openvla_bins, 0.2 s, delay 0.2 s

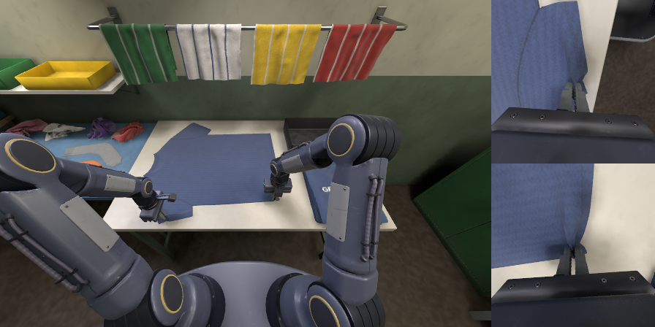R 132 154 787, 0 65 76, 100 0 0, 6. L -351 223 725, 0 65 76, 0 76 -65, 4. Base. Head 0 49. Camera 1509, 0 -66 -75

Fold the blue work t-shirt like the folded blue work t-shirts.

128 134 118 128 128 128 18 127 133 118 128 128 128 0 128 128 128 128 128
